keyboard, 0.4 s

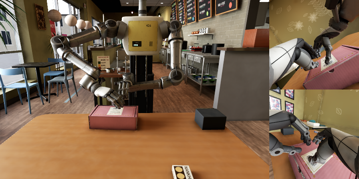R -87 339 871, 62 79 -3, 48 -41 -78, 59, tips 13 16 134, 25 91 135, 7 90 135, -11 92 131. L -73 316 916, -4 71 -70, 5 70 71, 19, tips 16 -33 134, 25 -68 136, 7 -68 136, -11 -68 131. Base. Camera 1193, 0 28 96, 100 0 0

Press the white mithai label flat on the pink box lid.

R> a24 r9 w1 z6 thumb 0 -1 0 L> a5 f20 s25
